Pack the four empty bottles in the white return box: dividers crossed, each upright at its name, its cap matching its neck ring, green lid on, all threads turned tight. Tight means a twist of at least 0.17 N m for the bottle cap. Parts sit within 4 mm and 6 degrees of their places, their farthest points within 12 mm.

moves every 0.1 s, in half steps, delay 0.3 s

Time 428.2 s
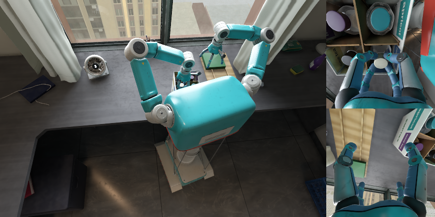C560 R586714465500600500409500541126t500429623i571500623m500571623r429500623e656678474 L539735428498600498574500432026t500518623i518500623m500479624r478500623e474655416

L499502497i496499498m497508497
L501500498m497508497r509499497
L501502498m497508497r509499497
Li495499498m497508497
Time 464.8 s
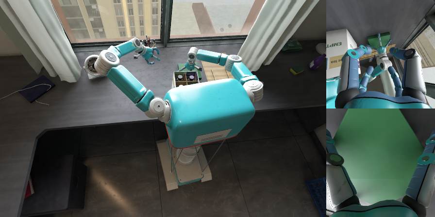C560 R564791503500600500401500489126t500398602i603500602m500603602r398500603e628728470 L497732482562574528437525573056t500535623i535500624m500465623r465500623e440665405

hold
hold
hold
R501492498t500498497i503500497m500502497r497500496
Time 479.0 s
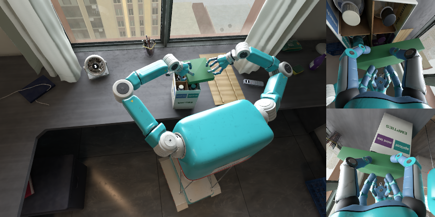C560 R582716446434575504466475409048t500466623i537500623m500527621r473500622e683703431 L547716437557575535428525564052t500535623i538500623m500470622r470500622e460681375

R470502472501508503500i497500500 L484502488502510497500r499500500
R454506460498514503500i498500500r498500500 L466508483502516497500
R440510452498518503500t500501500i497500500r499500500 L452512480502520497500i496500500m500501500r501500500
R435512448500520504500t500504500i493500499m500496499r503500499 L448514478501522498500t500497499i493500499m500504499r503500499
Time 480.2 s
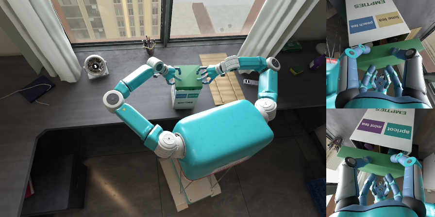C560 R565720433436575517449475418048t500465623i538500623m500526621r474500621e667702439 L530721431562575523442524578050t500535623i539500623m500472622r472500622e449690366

R494500499m500504501 L511498497498500499500
R496504500497498505500t500501500i497500500 L513500498497500501500t500499500r498500500
R496506500494498506500t500502500i495500500m500501500r499500500 L513502498496500500500
R496506500494498506500t500504499i493500499m500497499r503500499 L513502498496500500500t500498500i495500500m500501500r501500500
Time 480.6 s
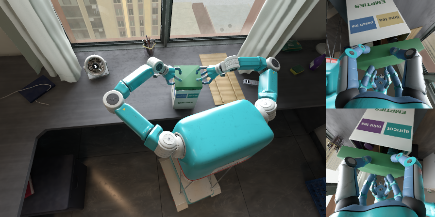C560 R565720433436575517449475418053t500464623i538500623m500530622r470500622e667702439 L530721431562575523442525578054t500536623i539500623m500469623r469500623e449690366

R496504500495498504500t500505499i490500499m500494499r505500499 L513502498496500500500t500496499i492500499m500504499r504500499
R497502498m500495499 Lt500495499i490500499m500505499r506500499
Ri491500499 Lt500496499i491500499r504500499
Rt500503500i493500499m500501500r499500500 Lt500497500i493500499m500501500r501500500
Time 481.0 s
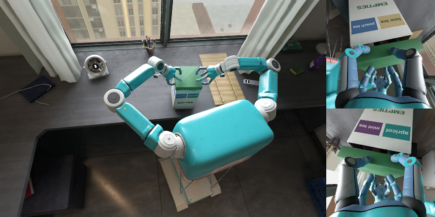C560 R566722433435574514450471418053t500464623i538500623m500531622r469500622e668704439 L531722431560577521441526576055t500536623i539500623m500468623r468500623e450689367

Rt500502500i495500500m500503501r498500501 Lt500498500i494500499m500498500r498500500
Ri496500500m500504501r496500501 Lt500499500i495500499r497500500
R494496499498500503500t500501500i497500500m500504501r496500501 L510496499499500497500i496500500m500496501r496500501
R496498500497498505500 L512496500497500498500i497500500
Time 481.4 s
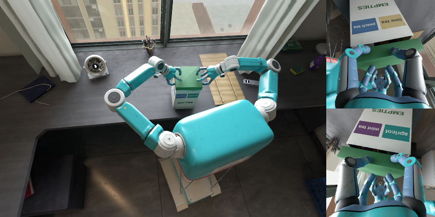C560 R566722433435574513450471419050t500465623i538500623m500528622r472500622e669705439 L531723431560577520441526576050t500535623i539500623m500472622r472500622e450689367

R498500503496498507500i497500500m500503500 L515496502496500500500
R502500505493500508500t500501500r498500500 L518496505495502502500i496500500
R500502504494500506500t500502500i496500500m500500499r500500499 L516498504496502500500i495500500m500501500r501500500
R496506503495498504500t500504499i493500499m500496499r503500499 L513502501497500498500i494500499r502500499
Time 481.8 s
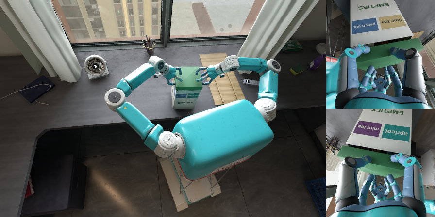C560 R566723433434574512451469419054t500464623i538500623m500532623r469500623e669705438 L531723432560578519440527575054t500536623i539500623m500468623r468500623e451689368

R494506499t500506499i490500498m500493499r507500499 L510504499t500498499m500502499
R493506496r506500499 L510506499t500498500
R492506493 L509506496
R491502492t500504499i492500499m500499500r501500500 L507504492t500495499i491500499m500503499r503500499
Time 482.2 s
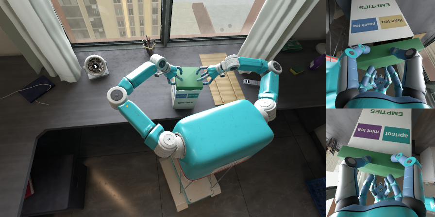C560 R567724435432573509452465420054t500464623i538500623m500531622r469500622e672707437 L532723433558580517440529574054t500536623i539500623m500469623r469500623e453688370

R487500490501500503500t500503500i494500500m500503501r497500501 L505502491502502497500i490500499m500504499r504500499
R489500491504500500500t500502500i495500500m500504501r496500501 L505506491505502496500i491500499m500503500r503500500
R491500492505500498500t500501500i496500500m500505501r495500501 L507508492506500494500t500497499i493500499m500500501r500500501
R490500494505500498500i497500500 L507510495505500491500t500498500i494500500m500497501r497500501
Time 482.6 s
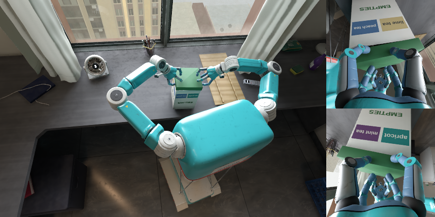C560 R567726434432573509451465420048t500465623i538500623m500527621r474500621e671708437 L531725432558579517440529574051t500535623i539500623m500471622r471500622e453689370

R491502495504500500500t500501500m500503501r497500501 L509508496505502491500t500499500i495500500m500496501
R493504496502498501500i497500500 L511508497i496500500r497500501
R493506496t500501500m500502500r498500500 L511508497502500497500t500499500m500497500r497500500
R495508497 L510508499t500499500i496500500m500498500
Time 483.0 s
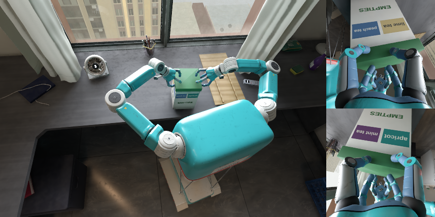C560 R566727433435575512450469419054t500464623i539500623m500531623r469500622e669708438 L531727431561577519441528575051t500535622i539500623m500471622r471500622e451691368

R495508497 L510508499m500499500r499500500
R495506497501500503500t500505499i492500499m500496499r504500499 L510508499t500496499i491500498m500504499r504500499
R493506496t500507498i489500498m500493498r507500498 L511508497t500494499i489500498m500506498r506500498
R493508496t500507499 L511508497r506500499
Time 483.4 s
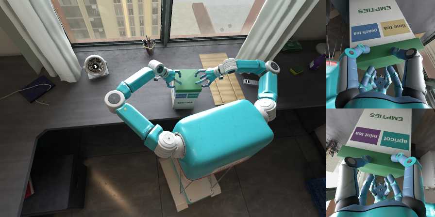C560 R566729433435575512450470419056t500464623i539500623m500533623r467500623e669709438 L531729432561576520441528576054t500536623i540500623m500468623r468500622e450693367

R492508498 L511506497
R492504498t500506499r502500500 L511504497
R493502496t500505499i491500499m500500501r500500501 L511502497t500496499i492500499m500499501r498500500
Rt500503499i493500499m500503501r497500501 Lt500497500i494500500m500497502r496500501
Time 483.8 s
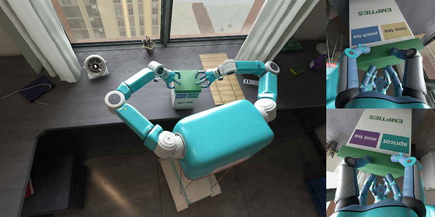C560 R566731433435575512450470419050t500464623i538500623m500527621r473500621e669710438 L531732432561576520441528575049t500535623i539500623m500473621r474500621e450694367

Rt500502500i495500500m500504501r496500501 Lt500498500i495500500m500496502r495500501
Ri496500500m500504501r496500501 Lt500499500i496500500m500496501r496500501
Rt500501500i497500500m500504501r496500501 Lr497500501
Lt500499500i496500500m500497500r497500500
R499496497t500501500i498500500m500504500r496500500 L506496497t500500501i497500500m500496500r496500500
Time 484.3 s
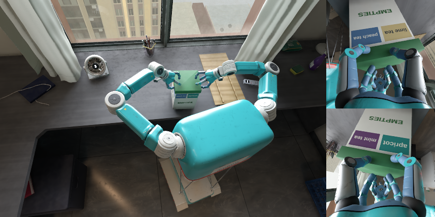C560 R566732433435575513450470419052t500464623i538500623m500529622r471500622e670710438 L531733432561577520441528576051t500535623i539500623m500471622r471500622e450694367

R505494498t500498500i500500501m500506500r494500500 L497492496t500502500i499500500m500494500r494500500
R516486500t500497500i501500500m500507500r493500500 L486486497t500503500i501500500m500493500r493500500
R528476500 L475476495t500503500i501500500
R532462500 L471462495
R532454500 L470452497
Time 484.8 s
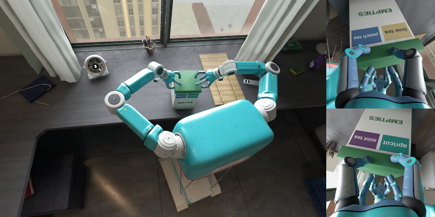C560 R567731433435575512450470419057t500464623i538500623m500534623r466500623e671710437 L531732432562576520441528576057t500536623i538500623m500466623r466500622e449695367

R530452501 L471450498
R525456500 L474456497
R519468499 L481468496r500500501
R512480500 L489480499
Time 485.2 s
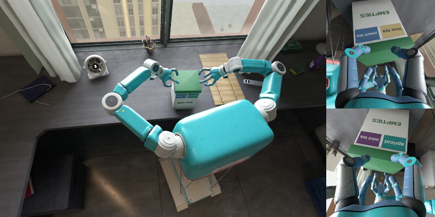C560 R573724434434574512451470419065t500461623i539500623m500539623r462500623e677705435 L525725431562576520441528576064t500539623i539500623m500461623r461500622e447692364

L496490500
R503496499
hold
hold
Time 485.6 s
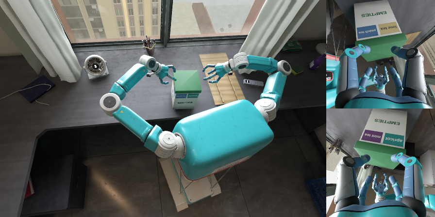C560 R577718434434574512451470419065t500461623i539500623m500539623r461500623e680701433 L520719431562576520441528576065t500539623i539500623m500461623r461500623e446690362

hold
hold
hold
hold
